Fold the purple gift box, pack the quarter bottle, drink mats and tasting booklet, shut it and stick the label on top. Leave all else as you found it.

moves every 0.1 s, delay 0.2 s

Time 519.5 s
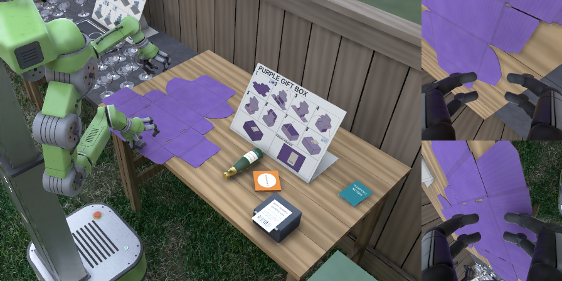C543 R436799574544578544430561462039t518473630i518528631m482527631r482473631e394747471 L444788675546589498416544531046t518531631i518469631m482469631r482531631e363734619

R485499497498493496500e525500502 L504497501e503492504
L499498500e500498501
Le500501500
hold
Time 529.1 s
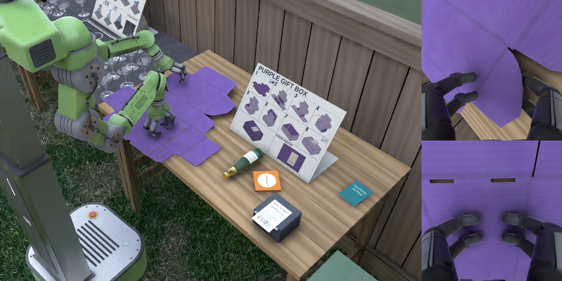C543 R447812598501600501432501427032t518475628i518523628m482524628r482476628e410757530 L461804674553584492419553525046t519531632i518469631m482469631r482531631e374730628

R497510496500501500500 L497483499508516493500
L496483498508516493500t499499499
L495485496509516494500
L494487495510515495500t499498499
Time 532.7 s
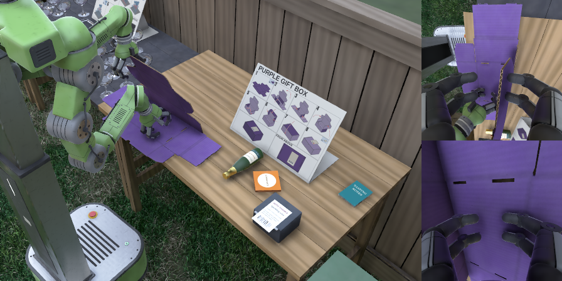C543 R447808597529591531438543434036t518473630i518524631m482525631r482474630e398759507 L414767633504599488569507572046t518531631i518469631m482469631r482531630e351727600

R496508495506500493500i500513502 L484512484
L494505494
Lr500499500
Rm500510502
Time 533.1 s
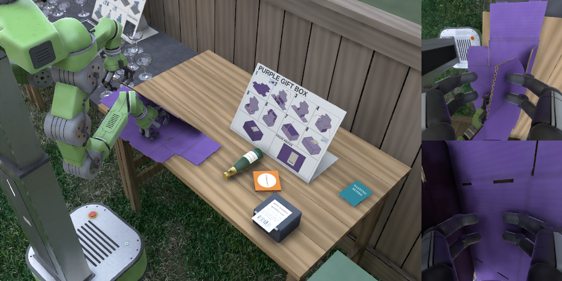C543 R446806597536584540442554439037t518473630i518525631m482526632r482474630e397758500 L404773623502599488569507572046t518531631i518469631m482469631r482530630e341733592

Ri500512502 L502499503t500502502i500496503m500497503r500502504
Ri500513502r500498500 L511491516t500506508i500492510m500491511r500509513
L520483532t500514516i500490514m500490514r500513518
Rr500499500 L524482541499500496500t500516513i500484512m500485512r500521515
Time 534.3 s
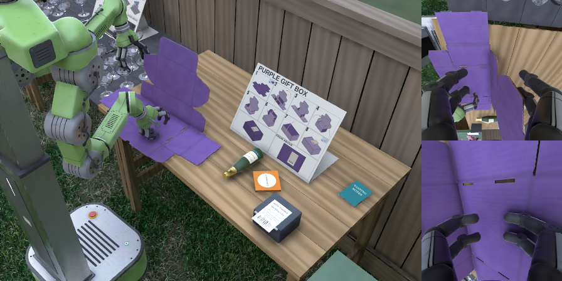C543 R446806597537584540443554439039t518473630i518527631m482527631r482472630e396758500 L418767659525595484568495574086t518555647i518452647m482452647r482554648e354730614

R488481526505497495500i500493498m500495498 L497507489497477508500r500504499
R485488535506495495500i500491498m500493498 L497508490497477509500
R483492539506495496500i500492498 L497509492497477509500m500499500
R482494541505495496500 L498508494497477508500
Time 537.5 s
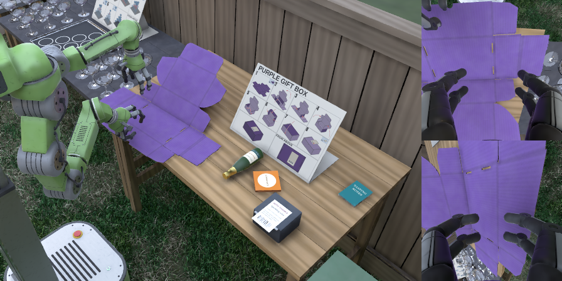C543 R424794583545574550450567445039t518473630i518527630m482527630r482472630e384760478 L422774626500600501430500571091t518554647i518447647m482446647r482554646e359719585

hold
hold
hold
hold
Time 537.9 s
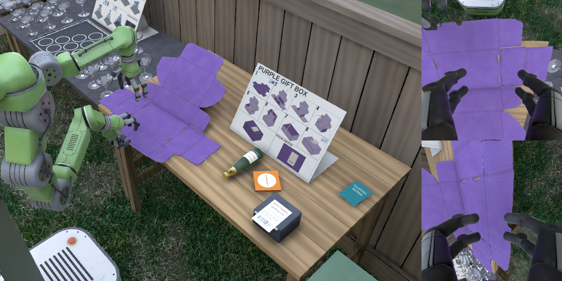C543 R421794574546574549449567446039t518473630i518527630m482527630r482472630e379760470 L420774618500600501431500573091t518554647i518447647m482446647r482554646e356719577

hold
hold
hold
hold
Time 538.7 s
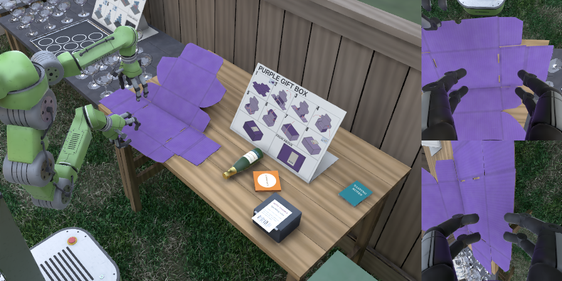C543 R422795575546575549449567446039t518473630i518527630m482527630r482472630e379760470 L421775619500600500431500573091t518554647i518447647m482446647r482554646e356719577

R500529498
R504521503
R507513508
R509506511
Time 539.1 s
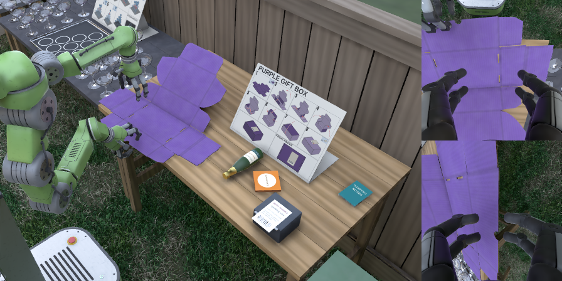C543 R421808574544575550451567444039t518473630i518527630m482527630r482472630e378761467 L420775619500600500431500573091t518554647i518447647m482446647r482554646e356719577

R510501513
R507499508
hold
hold
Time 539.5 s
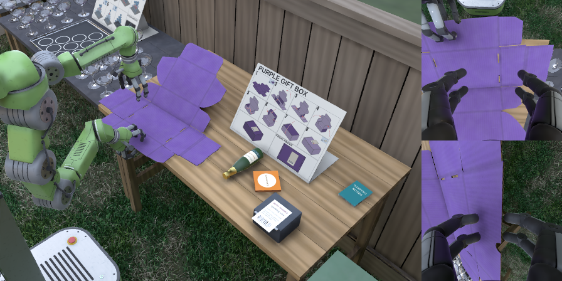C543 R425812578544575550451567444039t518473630i518527630m482527630r482472630e379762472 L421775619500600500431500573091t518554647i518447647m482446647r482554646e356719577

hold
hold
hold
Rt500504500i500495500m500495500r500505500
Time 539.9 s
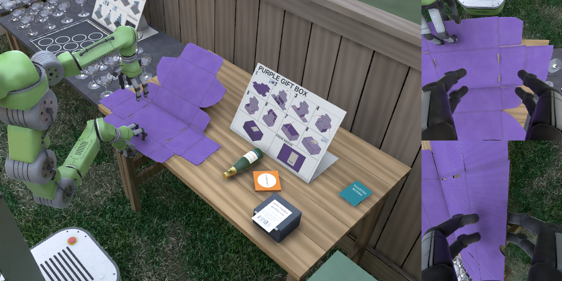C543 R426812579544575550451567444039t518473630i518527630m482527630r482472630e379762473 L420775619500600500431500573091t518554647i518447647m482446647r482554646e356719577

hold
Rt500504500i500495500m500495500
Rt500503500i500495500m500495500r500505500
Ri500495500m500495500r500505500
Rt500502500i500495500m500495500r500505500
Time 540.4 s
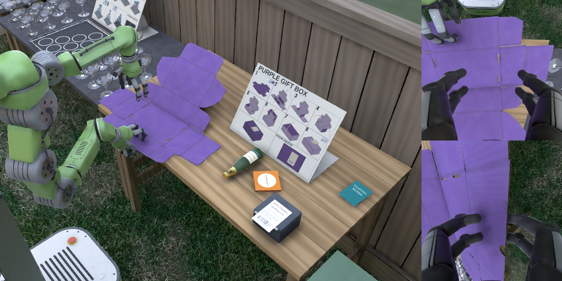C543 R426812579544575550451567444030t518477630i518522630m482522630r482477630e379762473 L421775619500600500431500573091t518554647i518447647m482446647r482554646e356719577

Rt500503500i500495500m500495500r500505500
Rt500504500i500495500m500495500r500505500
Rt500504500i500495500m500495500r500505500
Rt500504500i500495500m500495500r500505500
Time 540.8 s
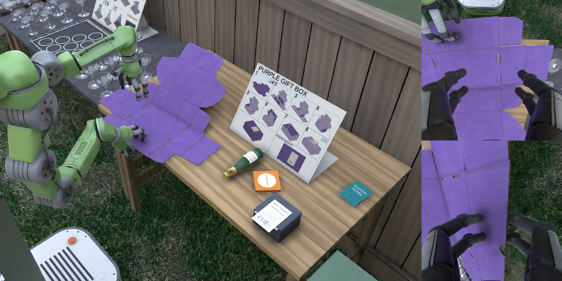C543 R426812579544575550451567444021t518480630i518517630m482517630r482483630e379762473 L421775619500600500431500573091t518554647i518447647m482446647r482554646e356719577

Rt500504500i500495500m500495500r500505500
Rt500504500i500500499m500501500r500499500
Rt500504500i500501499m500501499
Rt500504500i500501499m500501499r500500499
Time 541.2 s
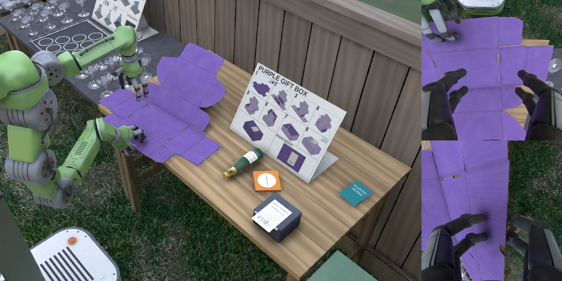C543 R426812579544575550451567444012t518485630i518513631m482513631r482486631e379762473 L420775619500600500431500573091t518554647i518447647m482446647r482554646e356719577

Rt500502498i500493497m500493497r500506497
Rt500507495i500483491m500483491r500515492
Rt500512491i500476484m500476484r500522486
Rt500514491i500477484m500477484r500522486
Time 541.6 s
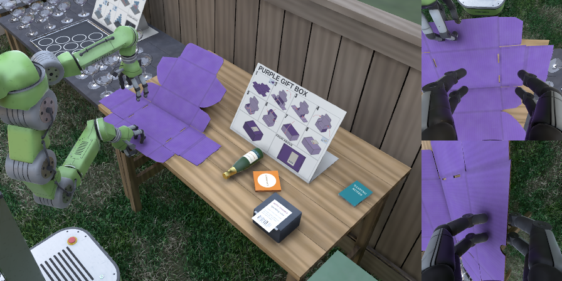C543 R426812579544574550451567444011t518487630i518513631m482513631r482488629e379762473 L421775619500600500431500573091t518554647i518447647m482446647r482554646e356719577

R499501499m500479485
Rt500512494r500519490
Ri500479485
R499501499t500511495
hold
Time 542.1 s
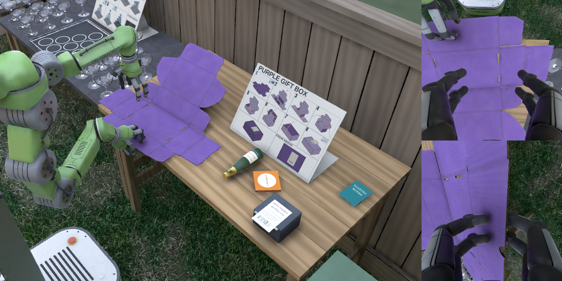C543 R426811579544574551451568445005t518489627i518510630m482510630r482490627e379762473 L420775619500600500431500573091t518554647i518447647m482446647r482554646e356719577

hold
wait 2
R499501499
hold
hold
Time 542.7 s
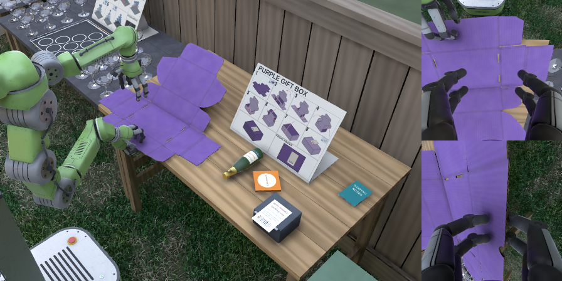C543 R426811579545574551451568445005t518489628i518510630m482510630r482490627e379762473 L420775619500600500431500573091t518554647i518447647m482446647r482554646e356719577

hold
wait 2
R495501496
R487501491499501501500
R481502487499503501500
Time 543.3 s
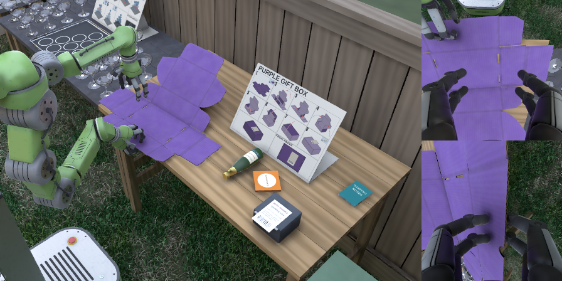C543 R426811579545574551451568445005t518489628i518510630m482510630r482490627e379762473 L420775619500600500431500573091t518554647i518447647m482446647r482554646e356719577

R479502485499503501500
R479502485499503501500
R479503486499503501500
R479503486499503501500
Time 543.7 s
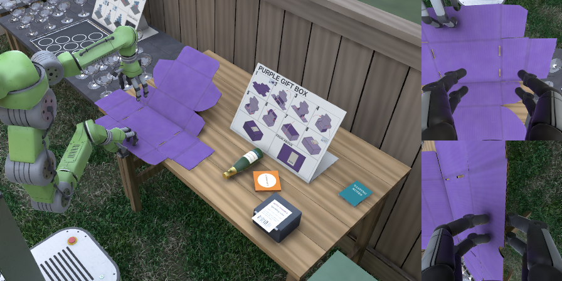C543 R419810574547573550450568447004t518489628i518510630m482510630r482490627e379761467 L420775619500600500431500573091t518554647i518447647m482446647r482554646e356719577

R480503486498503501500
R485502485498503501500
R493502484t500510495i500479483m500479484
R499502487499501502500
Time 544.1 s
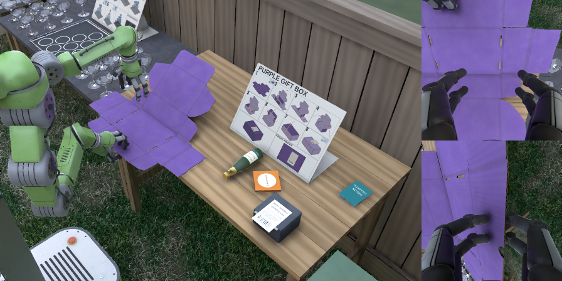C543 R411811569549573547448568449004t518489628i518510630m482510630r482490627e380760462 L420775619500600500431500573091t518554647i518447647m482446647r482554646e356719577

R500502492
hold
R500503498
Rr500518491
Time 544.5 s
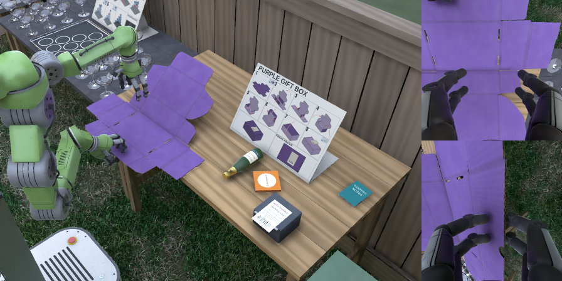C543 R410810565549573547447568450004t518489628i518509630m482510630r482490627e381759458 L420775619500600500431500573091t518554647i518447647m482446647r482554646e356719577

R500503498499502501500
R501503497499504501500
R501503496
hold
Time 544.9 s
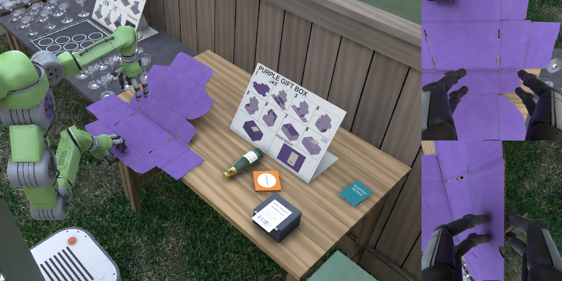C543 R410811565550573546446568450004t518489628i518509630m482510630r482490627e381759459 L420775619500600500431500573091t518554647i518447647m482446647r482554646e356719577

Rr500517492
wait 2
Rt500505498i500488492m500488493r500509497 L504519493500499500500
Rt500501500i500499500m500499500r500501500 L508538488
Rt500499500i500501500m500501500r500499500 L509547486500499500500
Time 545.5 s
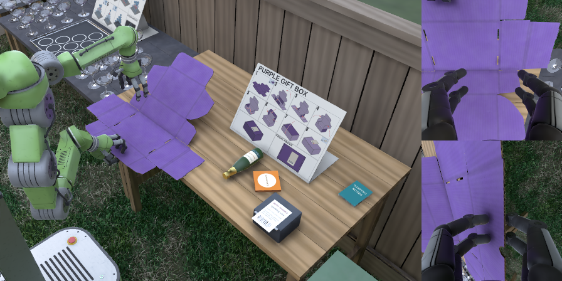C543 R410811564550573546446568451004t518489628i518509630m482510630r482490627e381760459 L420775619500600500431500573091t518554647i518447647m482446647r482554646e356719577

Rt500498500i500501499r500499500 L510545486500498499500
Rt500497500i500501499m500501499r500498500 L508543487
Rt500497500i500502499m500502499r500497501 L506538489
R499499500500501500500t500491501i500511499m500510499r500489503 L503530493501499499500
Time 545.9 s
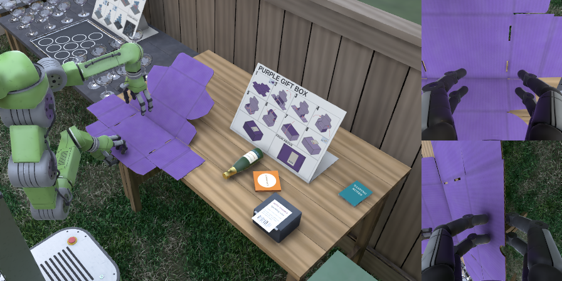C543 R411811564550574545445567451007t518488628i518511631m482512631r482490626e381760459 L425793614500600499430500571091t518554647i518447647m482446647r482554646e358726576

Rt500486502i500518499m500517500r500480504 L500523497
R499499500t500485502i500518500m500517500r500481503 L499520499
Ri500511501m500511501r500489502 L499517500
L498517499500500501500i500499500
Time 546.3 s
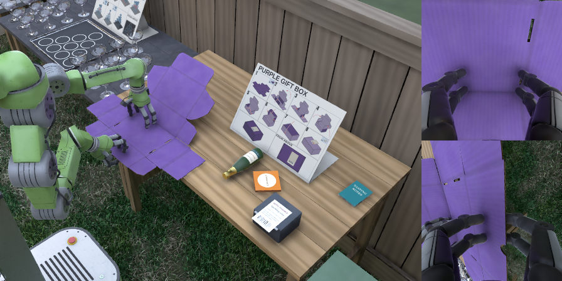C543 R411811564550574544444567451025t518479629i518520630m482520630r482480629e381760459 L427806611500600500429500570091t518554647i518447647m482446647r482554646e359731575

Ri500501500 Lr500499501
R504499504497499502500 L497517500m500499500
R506497507496497504500 Lr500498501
R506495508496497505500 Li500498501
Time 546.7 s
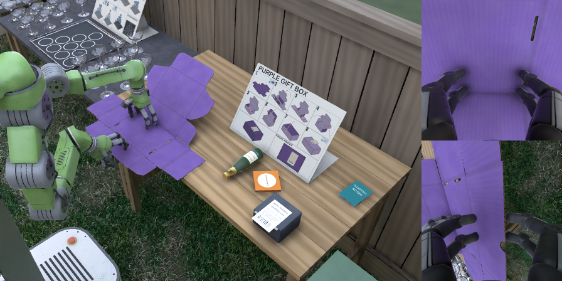C543 R410811563551574545444567451046t518469630i518531631m482531631r482469631e381760459 L427807611501600500429501571091t519554646i518447646m482447646r482555646e361731576

R506495507495497505500
R506495508495497505500 Lm500498501r500497502
R508493507495497505500
R512487502493498508500
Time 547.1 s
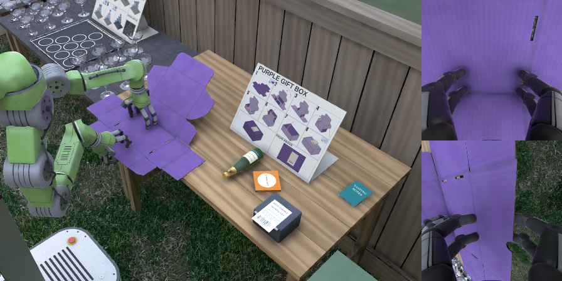C543 R412809565544580542443561445046t518469630i518531631m482531631r482469631e379760463 L427807611501600500429500571091t519554646i518447646m482447646r482555646e360731575

R518481497491499510500 Li500498502
R523479496490500512500m500498499
R526479497490500513500
R529481500491500513500i500497499m500496498
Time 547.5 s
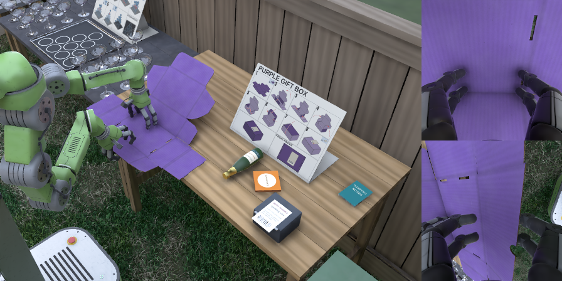C543 R416804566534587535439549438048t518469630i518533631m482533632r482469631e379759469 L427807611501600501429500570092t519554647i518446646m482446647r482554646e360731575

R530484503492499514500i500496499
R529489511492499515500m500495498 Li500500501m500501500
R527492519493499515500i500496499m500494498
R526496522495499513500m500494498
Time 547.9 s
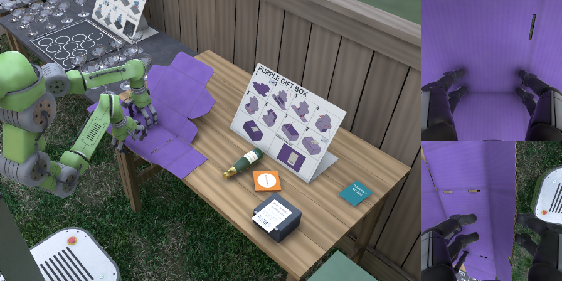C543 R426797565516596524432528432047t518469630i518532631m482534631r482469631e383756483 L428807612502600501428501570093t519554647i518445647m482445647r482554646e360731576

R525501523497499510500i500497499m500494498 Lr500497502
R523507522i500497499
R521510520 Li500500501
R513508512 Lm500501499
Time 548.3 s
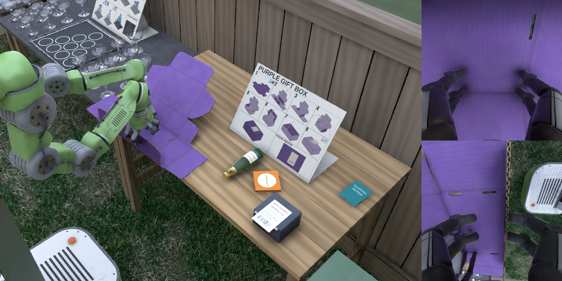C543 R435796573497599516430510429046t518469630i518531631m482531630r482469631e396751500 L428807612502600501428501570092t519554647i518445647m482445647r482554646e360731576

R504503504i500496499
R492496492m500499500 Li500501501
R482491483
R477494478501501495500m500501501
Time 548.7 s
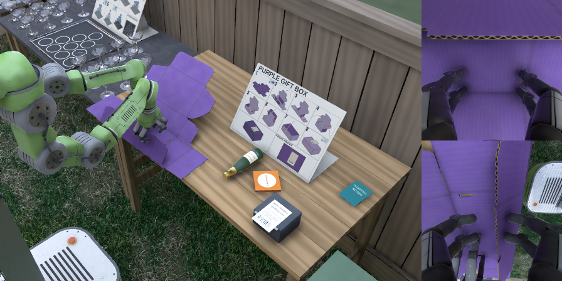C543 R441798578496599516430509430047t518469630i518532630m482528629r482469631e400749506 L428807612501600501428500570092t519554647i518445647m482446646r482554647e360731575

R476499478502501491500i500500501
R477504479503501488500i500502501m500502502
R480506482505501487500 Lr500496501
R488505489
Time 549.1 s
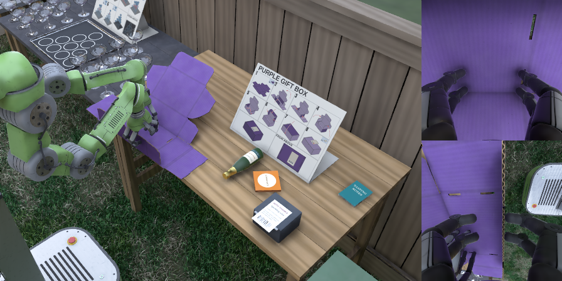C543 R432795569504598518430516431044t518469630i518528630m482529630r482469631e391753495 L428807612501600501428500570092t519554647i518446646m482446646r482555647e361731576

R496502496501500497500i500501500m500501500
hold
R501501502
hold
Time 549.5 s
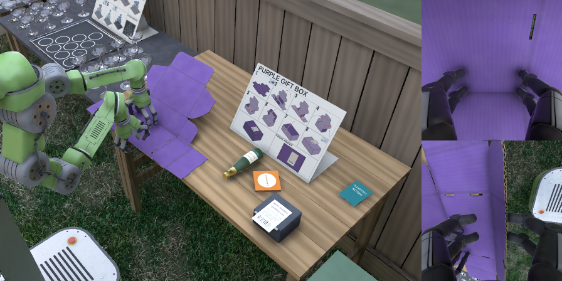C543 R427796564516596523432528432045t518469630i518530631m482530631r482469631e383756483 L428807612501600501428501570092t519554647i518445646m482446646r482555646e361731576

hold
R501501501 Lr500496502
R502502502
Li500502502
hold
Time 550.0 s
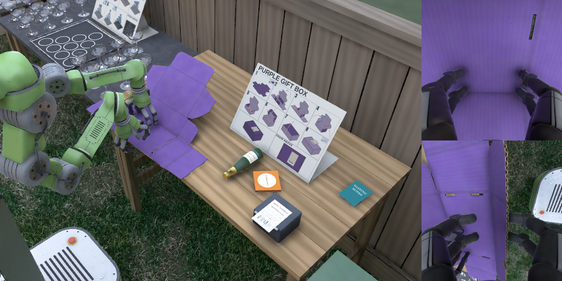C543 R427797564516596523432528432046t518469630i518531631m482531631r482469631e383756483 L428807612501600501428501570092t519554647i518445646m482446646r482554646e360731576

Lr500495502
Li500502501
R503491497498499503500
R508474490495497508500
R521470489494496510500
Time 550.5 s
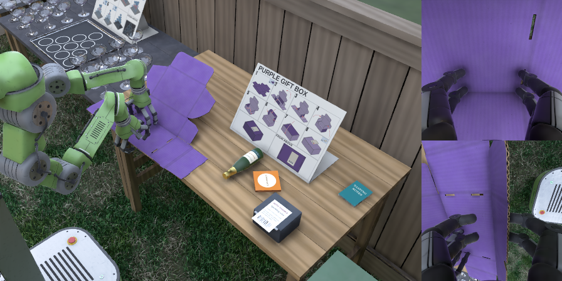C543 R427797564516596523432527432046t518469630i518531631m482531631r482469631e383756484 L428807612501600501428501570092t519554647i518446647m482446646r482555647e360731576

R538480495496497509500e528487526
R550492500497499508500e535489528
R555498503498500508500e540487527
R557499503499500507500e542484526
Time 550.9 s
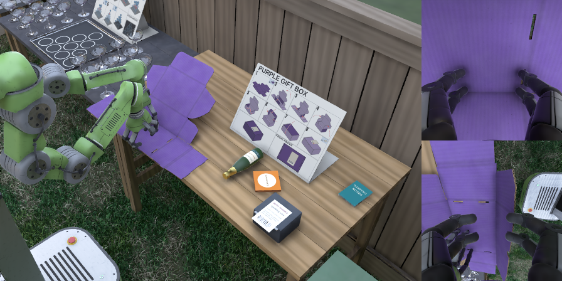C543 R438787560502598517432514428046t518469630i518531631m482531631r482469631e390751491 L428807612501600501428500570092t519554647i518445646m482446646r482554647e361731576

R556499503499499507500e544483523 Li500503502
R555500503499499506500 Lr500494501
R555502504499500506500
R551510508499500504500
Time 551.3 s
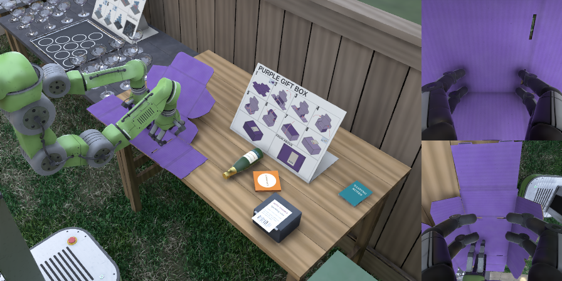C543 R462786561490598515432504427046t518469630i518531631m482531631r482469631e409744503 L428807612501600501428500570092t519554647i518446646m482446646r482555647e360731575

R545521514498500500500
R538530518497500496500
R534534521497501495500
R521535523498501495500
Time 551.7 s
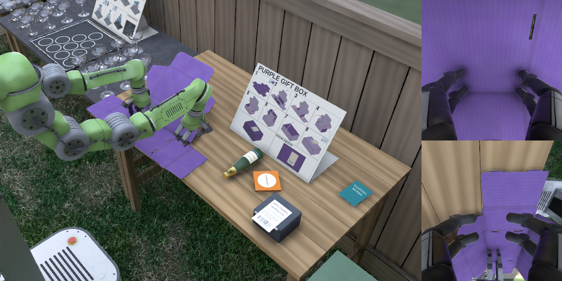C543 R482792565484598512432498426046t518469630i518531631m482531631r482469631e428735512 L428807612501600500428501570092t519554647i518445646m482446646r482555646e360731576

R503534525
R487527526 Li500504502
R480515525 Lr500493502
R482507519
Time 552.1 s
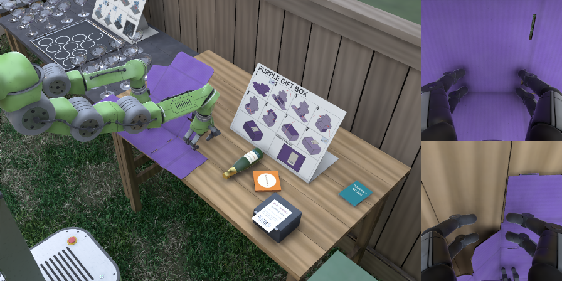C543 R488806574487599509432498427046t518469630i518531631m482531631r482469631e437725522 L428807612501600500428501570092t519554647i518445646m482446646r482555646e360731576

R490504510
R497502503
hold
hold
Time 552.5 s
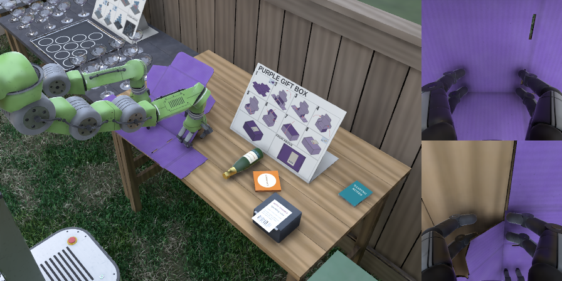C543 R482809580489599510432500427046t518469630i518531631m482531631r482469631e434727525 L428807612501600500428501570092t519554647i518445647m482446646r482554646e360731576

R490498491502500502500 Lr500493503
R480495482504500504500
R474490480503499504500
R474485486 Lr500492502
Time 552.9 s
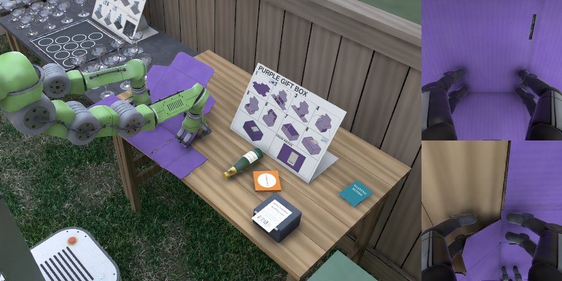C543 R479808578488599512432500427046t518469630i518531631m482531631r482469631e432731523 L428807612501600500428501570092t519554647i518446647m482446646r482555646e360731576

R472485495
R470487504500500501500
R471490513499500500500r500501499
R475494521497500499500 Li500504501
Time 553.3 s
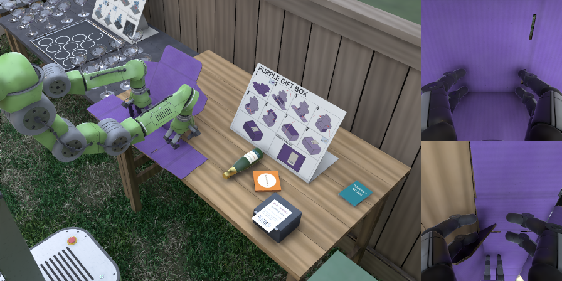C543 R468801573486598514432501427046t518469630i518531631m482531631r482468631e421741514 L428807612501600501428500570092t519554647i518446647m482446646r482555647e360731576

R482500528496499498500 Lr500492501
R489506532497499497500
R496512532498500498500
R501516528
